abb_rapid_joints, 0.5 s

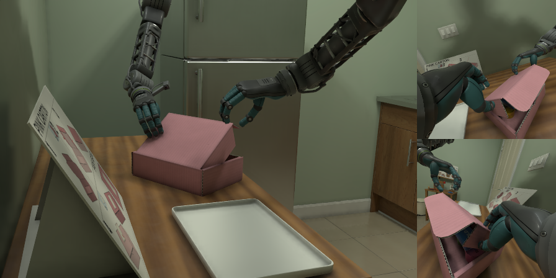R joints -1 53 -71 95 -29 28 61, 146 -104 111, -22 52 -83, 38 82 42, 40, tips 14 18 125, 21 73 126, 4 72 125, -13 67 122. L joints -40 44 -73 105 76 65 -43, 9 84 177, 35 -37 -86, -93 -2 -37, 39, tips 15 -20 124, 21 -74 125, 4 -74 125, -12 -75 121. Torso joints 636. Base. Camera 457 1029 365, -36 -90 -23, -93 37 2
T_ROB_R: MoveAbsJ [-0.7,53.5,-70.6,94.8,-28.6,28.4,60.6], vmax, fine, tool0;
T_ROB_R: g_MoveTo 39.7;
T_ROB_R: Set_thumb [14.1,17.8,124.8];
T_ROB_R: Set_index [20.9,72.7,125.6];
T_ROB_R: Set_middle [4.3,72.2,125.3];
T_ROB_R: Set_ring [-12.8,66.6,121.7];
T_ROB_L: MoveAbsJ [-39.6,43.6,-73.1,105.3,75.9,64.9,-43.0], vmax, fine, tool0;
T_ROB_L: g_MoveTo 39.4;
T_ROB_L: Set_thumb [15.3,-19.7,124.1];
T_ROB_L: Set_index [21.4,-74.2,125.3];
T_ROB_L: Set_middle [4.0,-74.0,125.3];
T_ROB_L: Set_ring [-12.3,-75.0,121.4];
Set_torso [636.0];
Set_base [0.0,0.0,0.0];

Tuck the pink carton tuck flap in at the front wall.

T_ROB_R: MoveAbsJ [-0.8,53.4,-70.7,94.7,-28.6,28.3,60.6], vmax, fine, tool0;
T_ROB_R: g_MoveTo 37.4;
T_ROB_R: Set_thumb [15.3,18.9,124.8];
T_ROB_R: Set_index [20.4,71.5,125.5];
T_ROB_R: Set_middle [4.4,71.9,125.2];
T_ROB_R: Set_ring [-12.8,66.1,121.6];
T_ROB_L: MoveAbsJ [-43.6,18.0,-69.1,100.7,84.7,70.9,-64.1], vmax, fine, tool0;
T_ROB_L: g_MoveTo 39.2;
T_ROB_L: Set_thumb [15.4,-19.5,124.1];
T_ROB_L: Set_index [21.4,-74.3,125.3];
T_ROB_L: Set_middle [4.1,-74.2,125.3];
T_ROB_L: Set_ring [-12.2,-75.2,121.3];
